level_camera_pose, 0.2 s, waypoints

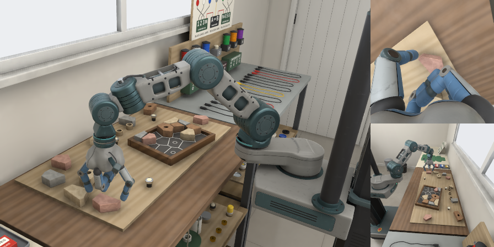R -192 647 891, 0 100 0, -96 0 28, 89, tips 0 -54 157, -23 0 97, 0 54 157, 15 0 130. Base. Camera 719, 3 42 91, 100 -6 0
R452662473500600500404500528089t500500500i500500500m500500500r500500500 B500500500

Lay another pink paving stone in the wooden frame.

R452663473500600500404500528089t500499500i499500502r503500497
